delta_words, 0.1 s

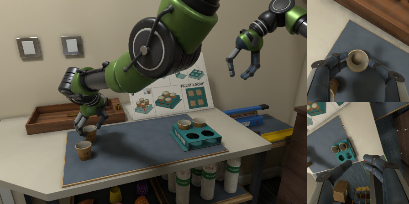R 304 193 773, -20 98 1, 98 20 1, 26, tips 0 -22 146, 12 21 146, -12 21 146. L -237 378 721, -28 92 29, 73 1 68, 43, tips 0 31 145, 12 -30 147, -12 -29 146. Base. Camera 1257, -1 36 93, 100 2 0

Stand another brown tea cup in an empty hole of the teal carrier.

R right 0t500500500i500500500m500500500 L right 13 up 31 tipaway 0 close 17t500492497i500507498m500505498 B500500500
